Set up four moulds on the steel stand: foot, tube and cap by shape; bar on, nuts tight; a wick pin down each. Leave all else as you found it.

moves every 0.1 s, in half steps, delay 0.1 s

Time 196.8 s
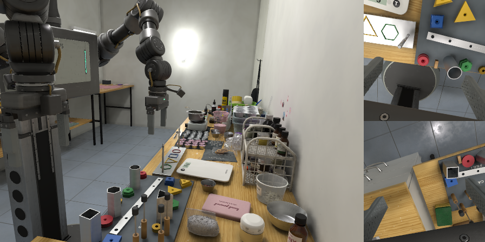C514 R429548367500600500528500596110e374453357 L479562470500600500472500404110e463451518

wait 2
R499498499
R496498496
R492496492500500497500
R489494489
R487492484500500497500e476496499
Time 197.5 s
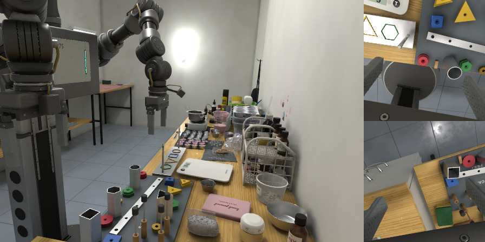C514 R428548366500600500528500596110e372453357 L479562470500600500472500404110e463451518

R486492483499500496500e475492500
R483490483500500494500e466496497
R479490482500500494500e460502494
R477492480501500493500e459504496
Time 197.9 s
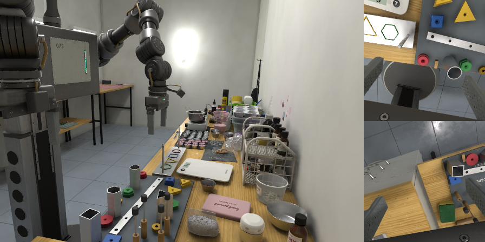C514 R425546363503600500528499596110e366452356 L479562470500600500472500404110e463451518

R476494479501498493500e453506496
R475494480501498493500e452510494
R473496482503498492500e446514494
R473500484504496490500e446518494
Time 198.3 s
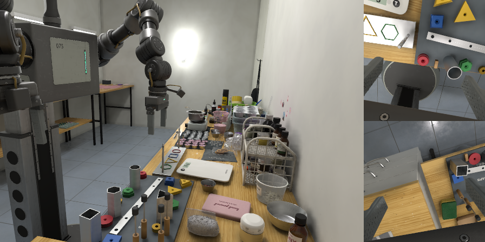C514 R420545358509600501527496596110e354455355 L479562469500600500472500404110e463451518

R475504489504496490500e446522494
R479506493506494489500e448530493
R480512497506492489500e450536493
R484516504507490487500e453542493
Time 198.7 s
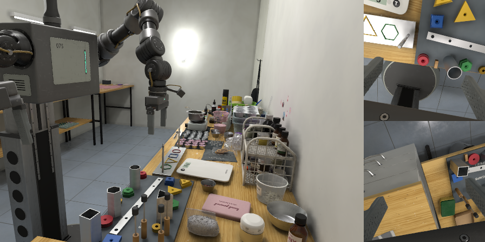C514 R416545356516599505524491597110e346459354 L478562470500600500472500404110e463451518

R490518510507488487500
R496520516508486486500
R501522521510484484500e467554493
R510522530510482484500e470562490
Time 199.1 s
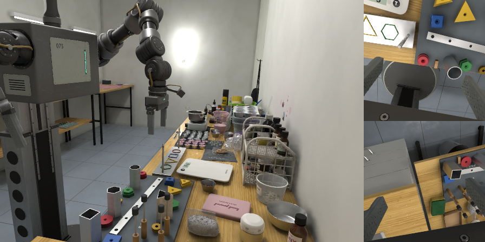C514 R413549358524596512515484598110e337468352 L478562470500600500472500404110e463451518

R517522537508478483500e479564490
R526522542507476482500e492562492
R531520548507474482500e503564492
R537518554508472483500e511562489
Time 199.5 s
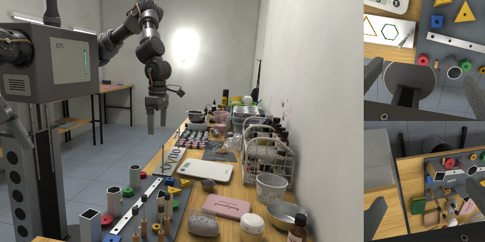C514 R416554364533592522498477597110e332480351 L478562469500600500472500404110e463451518

R538516558507472484500e523556489
R535514561506472486500e530550490
R534510562506472489500e533546490
R530510564504474493500e540538491 Le500500500
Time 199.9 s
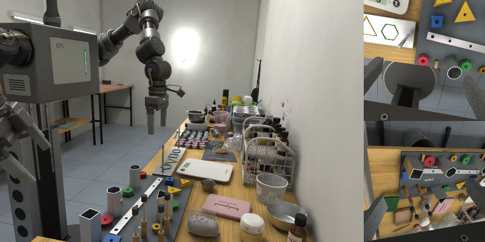C514 R424557376538586534476474594110e336492349 L479562469500600500472500404110e463451518

R524510561504476496500e542528491
R521506561501476499500e551522491
R517504557500476500500e554512491
R513502549497476503500e554502494
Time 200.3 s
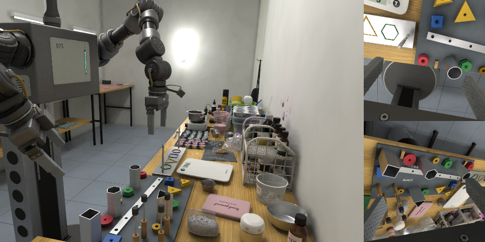C514 R429559388534584542459473587110e345499347 L478562469500600500472500404110e463451518

R510500544496476504500e555494496
R507498541493476504500e552486499
R506496534492478503500e551482497
R504494527490478504500e549474501
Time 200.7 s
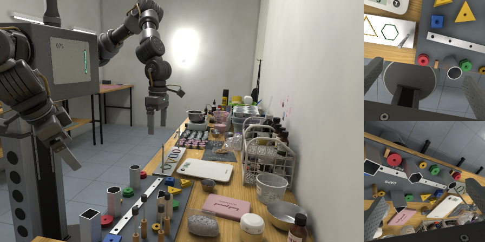C514 R431559398523586545444475579110e358497347 L479562470500600500472500404110e463451518

R501492518487478504500e548470506
R497492511484480504500e542464503
R496490504483482506500e541460504
R496488499483484506500e537454506
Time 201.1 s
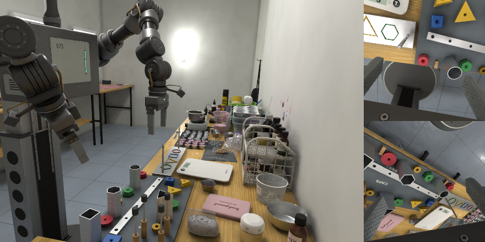C514 R431558401516590540435479573110e365492347 L479562470500600500472500404110e463451518

R494486492483486506500e530450507
R493486487482488504500e527454510
R491482483482488504500e521450510
R489482480482490504500e517448511
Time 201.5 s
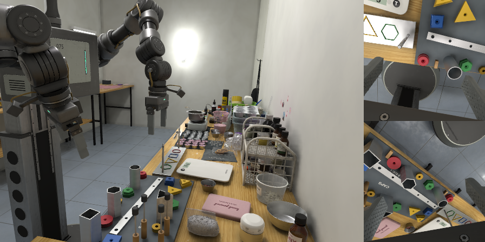C514 R430556400509595530428485568110e372483348 L479562470500600500472500404110e463451518

R487482476482492504500e513450513
R489482475482494504500e514456514
R490482473483496506500e510456513
R490482473484496504500e507458513
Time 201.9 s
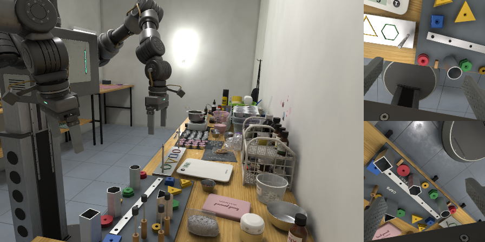C514 R428552395504598517424492565110e375471351 L479562470500600500472500404110e463451518

R489482475484496504500e503460511
R489482477486498503500e500464511
R490484479489500503500e499470510
R491484480490500501500e499474510
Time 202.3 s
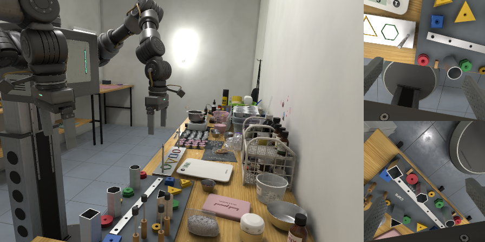C514 R426549390502600508423496564110e375465353 L479562470500600500472500404110e463451518

R491486483492498503500e499476507
R493490487493500501500e499482507
R496492490494500503500e499484504
R496494493496500501500e499490504
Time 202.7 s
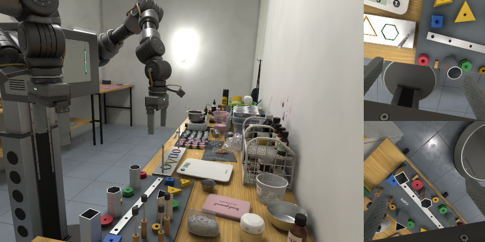C514 R424546386500600501423499564110e374459355 L479562470500600500472500404110e463451517

hold
hold
hold
L500500500500492500460e510506507
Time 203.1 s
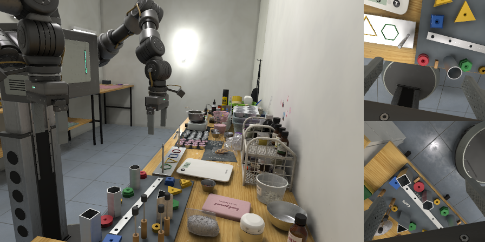C514 R424545386500600500423500564110e374459355 L479562470500600500472500404110e463451518

L500500500500482500460e520516514
L500500500500472500460e528524523
L500500503500464500460
L501498507500460500460
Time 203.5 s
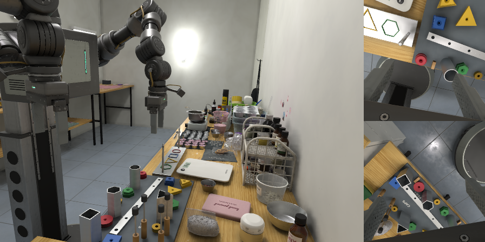C514 R424545386500600500423500564110e374459355 L478562469500600500486500401075e466454520

L499492516500462500472
L499476549500464500500
L500460585500464500500
L502452606500466500500
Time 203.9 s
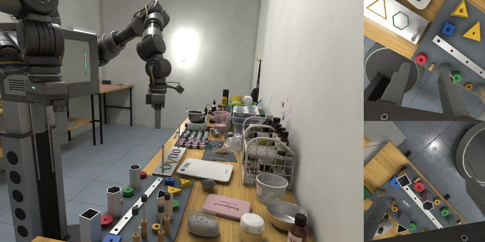C514 R424545385500600500423500564110e374459355 L478559476500600500513500401040e469454525

L500452610500466500500
L500450610500466500500
L500452607500466500500
L500452607501466501500e500474616
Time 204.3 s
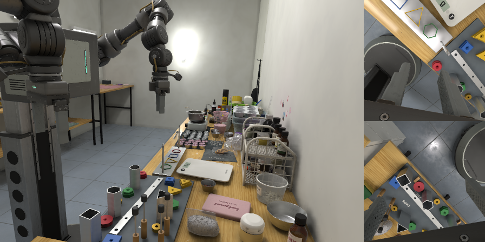C514 R424545386500600500423500564110e374459355 L479549498501600499536499407040e472444547

L500452607501466501500e499484620
L500454610501466501500
L500456610501466501500
L502456609501466501500e473490617
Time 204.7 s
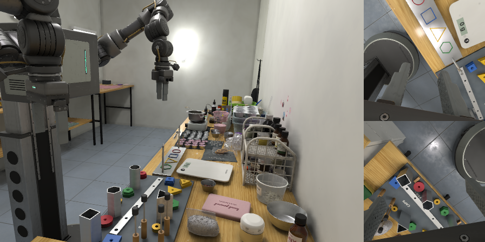C514 R424545386500600500423500564110e374459355 L479539523500600499560499420040e470439577

L502454609501464501500e472500622
L502456609501464501500
L500456610500466500500
L500460613501466499500
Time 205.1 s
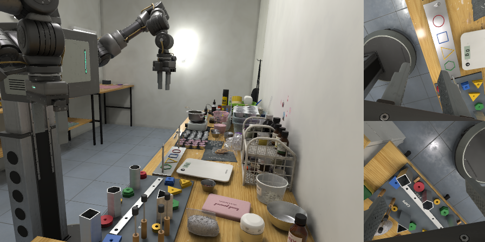C514 R424545386500600500423500564110e374459355 L479530545500600499578499437040e462439602

L500464607503466500500
L499478589501470501500
L500490565501478501500e466510551
L503498537
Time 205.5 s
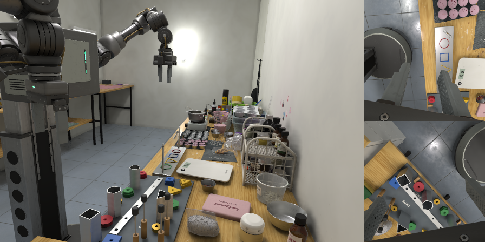C514 R424545386500600500423500564110e374459355 L478525563500600499589500454040e453442619

R501500499
hold
hold
hold
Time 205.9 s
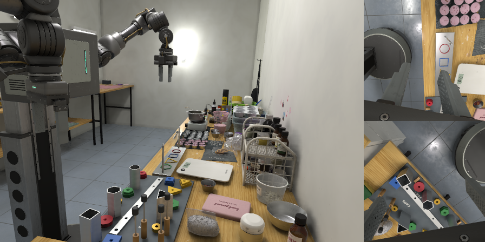C514 R424545386500600500423500564110e374459355 L479525565500600500589500455040e452441619

B500500502
B500500507
B500500516
B500500525
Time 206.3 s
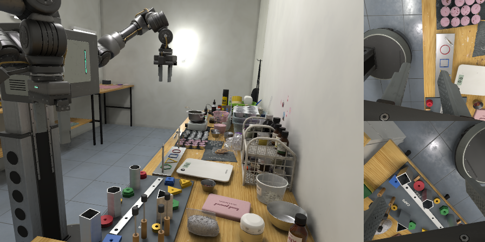C514 R426545387500600500422500562110e378459355 L477525567500600500590500457040e450441621

L499502504500498500500 B500500532
B500500539
R501500501 B500500547
R501500501 B500500554
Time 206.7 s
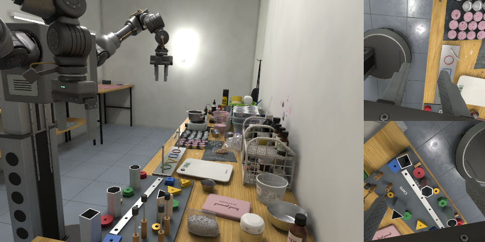C514 R438545394500600500416500554110e389459357 L471525579500600500594500467040e441442628

R501500501 B500500560
B500500564
L499500501 B500500569
B500500575
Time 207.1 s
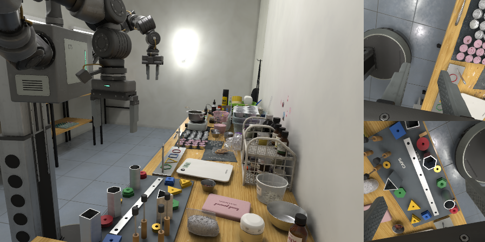C514 R458545411500600500408500538110e416459365 L456525598500600500599500485040e418442641

B500500578
R500498503 L499498501 B500500581
B500500582
L499500501 B500500583
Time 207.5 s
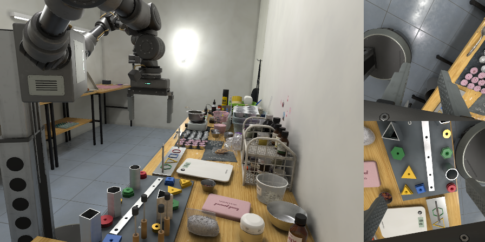C514 R478545437500600500401500515110e448459383 L432525619500600500600500508040e386442651

B500500584
B500500583
B500500581
B500500579
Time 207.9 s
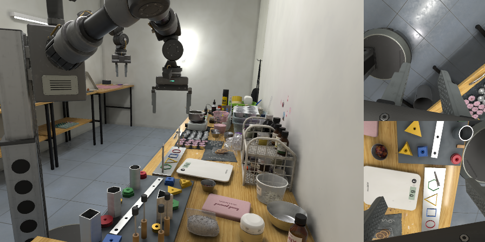C514 R493545474500600500401500487110e482459416 L399525635500600500593500536040e341442653

B500500577
B500500572
R500500497 B500500567
B500500562
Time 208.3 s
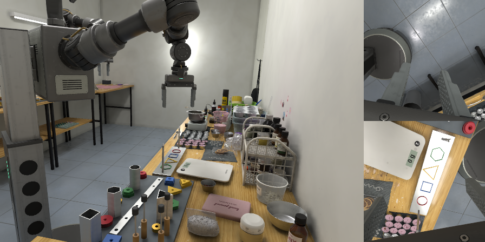C514 R497545501500600500405500468110e496459439 L373525641500600500585500553040e316442648

B500500556
L501498499 B500500550
B500500542
B500500536
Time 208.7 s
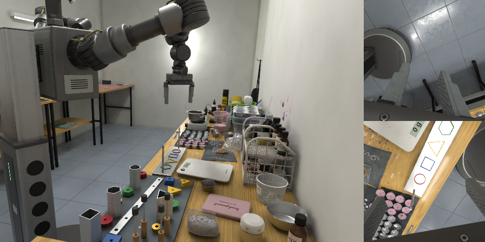C514 R497545523500600500412500453110e506459463 L351525641500600500575500566040e293442638

R500500497 L501500499 B500500528
B500500520
L503500500 B500500512
R501500499 B501500504
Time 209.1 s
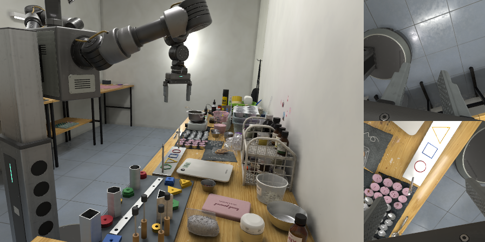C514 R495545534500600500416500446110e510459478 L341525640500600500569500572040e281442632

B509500500
B521500499
L504502504 B534500500
B545500500
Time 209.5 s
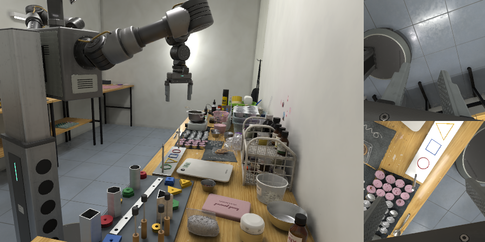C514 R499544540500600500416500446110e514459484 L345524646500600500569500572040e286441638

R506504508 B554500500
B560500499
B562500499
B562500500
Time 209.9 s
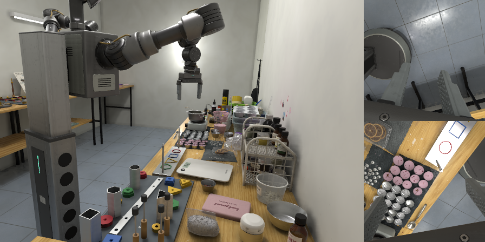C514 R514545562500600500416500446110e528459505 L360525668500600500569500572040e300441659

B560500500
B554500500
B546500500
B534500500
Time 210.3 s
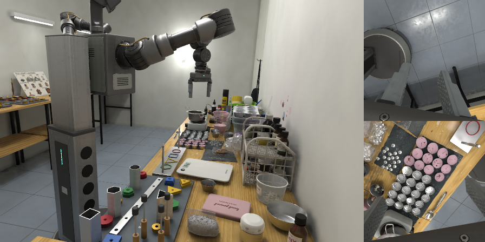C514 R526545580500600500416500446110e539459521 L372525686500600500569501572040e311441675

B521500500
R494496492
B501500496
B499500489
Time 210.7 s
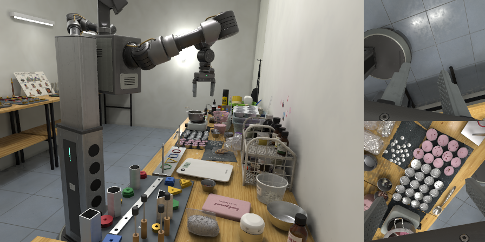C514 R531545586500600500416499446110e544459529 L377525693500600500569501572040e316441684

B500500480
R504502501 B500500472
L506500503500502500500 B500500465
B500500458
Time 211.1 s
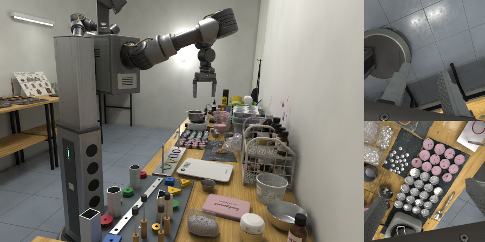C514 R532545577500600500412500452110e542459521 L385525693500600500574500567040e323441687

R499498496 L500498497 B500500451
B500500444
L501500499 B500500438
R501502499 B500500433
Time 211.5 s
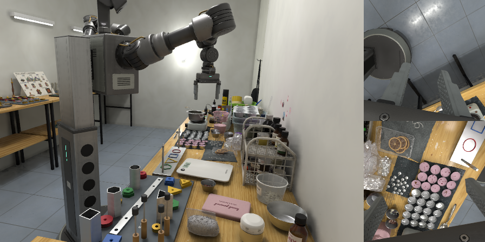C514 R532545555500600500406500466110e535459500 L405525693500600500584500555040e342441696

B500500429
B500500426
B500500423
R497498500 L500500500 B500500419
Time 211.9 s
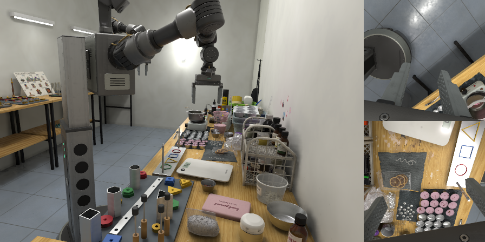C514 R528545525500600500401500487110e519459471 L434525687500600500594500535040e372441704

B500500418
B500500416
B500500415
B500500417
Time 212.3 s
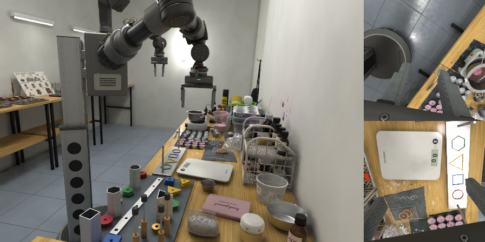C514 R513545488500600500401500515110e486459436 L468525670500600500600500508040e417441703

B500500418
B500500420
B500500424
B500500427
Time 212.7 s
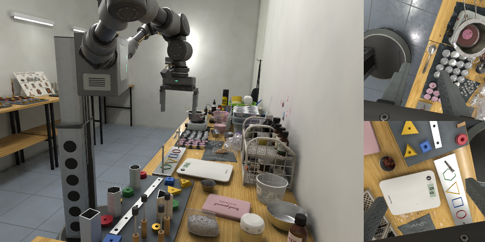C514 R495545465500600500407500535110e461459421 L489525652500600500599500487040e443441696

B500500431
B500500435
B500500442
L499500501 B500500448
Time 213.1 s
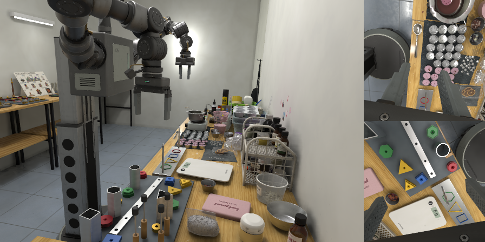C514 R471545444500600500417500556110e424459409 L507525628500600500594500465040e475441679

R501500501 B500500455
B500500462
B500500470
L500500503 B500500476
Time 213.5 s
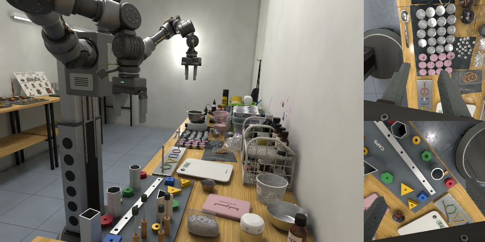C514 R456545436500600500424500565110e406459406 L514525614500600500589500454040e489441669

R501500501 B500500484
R503500503 L499500504 B500500493
hold
L500500503
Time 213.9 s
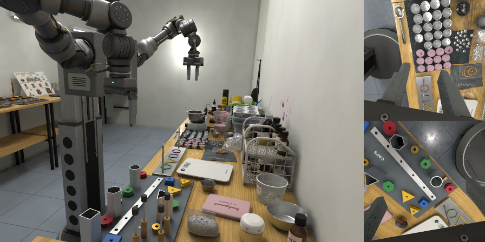C514 R453545434500600500426500567110e402459406 L516525611500600500587500451040e492442666

hold
hold
R499500499
hold
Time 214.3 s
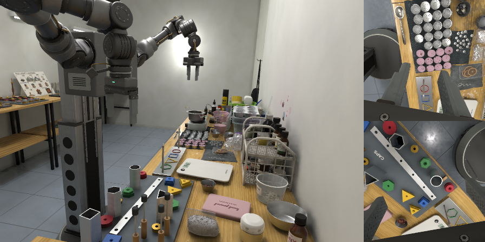C514 R453545434500600500426500567110e402459406 L516525611500600500587500451040e492442667

hold
R503522503500500500460
R506546506500498500460
R507578507500498500460
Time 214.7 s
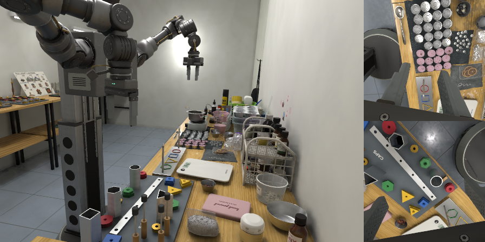C514 R453548435500600500426500567100e403460406 L516525611500600500587500451040e492442667

R511598508500496500460
R513610510500496500500e544570487
R511612511e541588487
R508612508500498497500e533596490
